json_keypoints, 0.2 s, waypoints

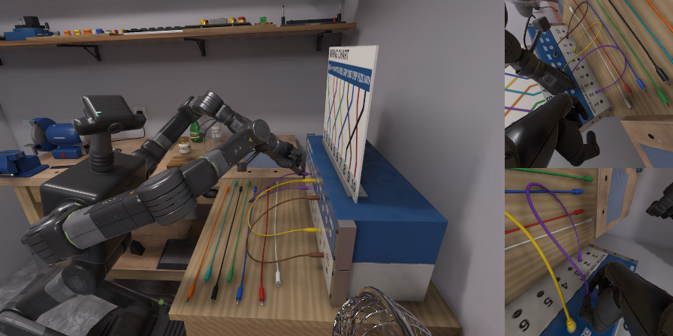R 695 82 143, 81 -17 -57, -2 95 -31, 1, tips 19 34 107, 18 56 109, 7 45 63, -11 43 55, -22 42 51. L 542 249 195, 56 61 -56, -55 78 30, 12, tips 17 -28 107, 18 -66 108, 7 -43 74, -10 -40 66, -21 -39 60. Base. Camera 612 -694 513, -9 91 -41, 100 8 -4
{"right": {"points": [598.0, 102.7, 210.8, 695.0, 72.2, 146.2, 694.6, 92.3, 139.6], "thumb": [19.3, 34.2, 106.9], "index": [18.4, 55.9, 108.7], "middle": [6.8, 44.9, 62.8], "ring": [-10.6, 43.4, 55.5], "little": [-21.9, 42.0, 50.7]}, "left": {"points": [474.6, 175.2, 262.0, 532.7, 261.2, 199.7, 550.4, 236.1, 189.9], "thumb": [17.5, -27.7, 106.5], "index": [17.6, -66.4, 108.0], "middle": [6.5, -43.4, 74.4], "ring": [-10.0, -40.0, 66.1], "little": [-21.0, -38.7, 59.7]}, "base": [0.0, 0.0, 0.000]}

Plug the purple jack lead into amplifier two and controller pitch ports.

{"right": {"points": [602.2, 102.9, 211.4, 699.2, 72.9, 146.7, 698.8, 92.0, 140.5], "thumb": [20.3, 42.1, 102.9], "index": [19.4, 49.9, 105.7], "middle": [6.9, 44.9, 62.9], "ring": [-10.8, 43.5, 54.9], "little": [-21.3, 42.1, 50.9]}, "left": {"points": [474.4, 175.2, 262.1, 532.3, 261.4, 199.8, 550.3, 236.0, 190.0], "thumb": [17.0, -27.5, 106.6], "index": [17.5, -66.6, 107.9], "middle": [6.5, -43.4, 74.5], "ring": [-10.0, -40.0, 65.9], "little": [-20.7, -38.6, 59.8]}, "base": [-0.1, 0.0, 0.000]}
